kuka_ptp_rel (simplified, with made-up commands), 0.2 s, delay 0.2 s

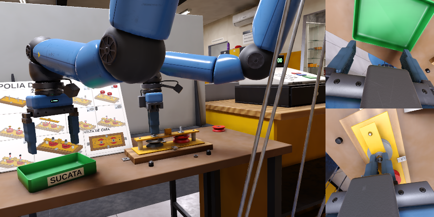R joints -18 12 89 0 -102 -39, 491 -83 85, -1 0 -100, 84 -55 -1, 12. L joints 1 17 86 0 -103 -1, 537 222 102, 0 0 -100, 0 -100 0, 94. Torso joints 764. Base. Camera -65 460 245, 68 -72 -12, -73 -68 -5

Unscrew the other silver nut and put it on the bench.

R: PTP_REL {A1 -0.21, A2 0.09, A3 0.49, A4 -0.28, A5 -0.95, A6 -23.41}
R: GRIP(0.3)
L: PTP_REL {A1 0.00, A2 -0.12, A3 0.25, A4 0.00, A5 -0.08, A6 0.00}
